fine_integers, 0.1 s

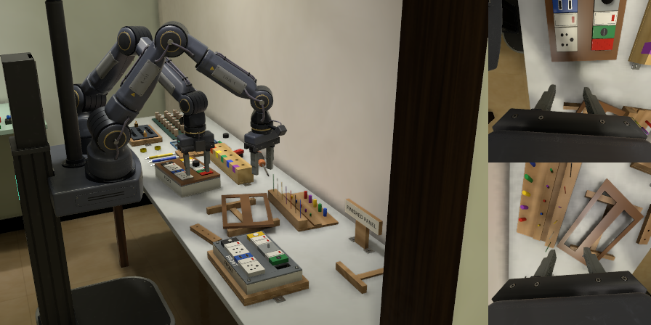R 489 -382 896, 0 0 -100, -93 -36 0, 54. L 323 -240 870, 0 0 -100, 100 1 0, 54. Base. Camera -227 -1932 1576, 36 86 -36, 92 -40 -2
48878,-38219,89611,25923,-17708,-5,5401,32261,-23997,86968,-22145,-22275,-51,5402,0,0,0

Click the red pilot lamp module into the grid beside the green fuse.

48880,-38239,89594,25927,-17713,-11,5401,32261,-24007,86957,-22138,-22264,-76,5402,142,1054,8
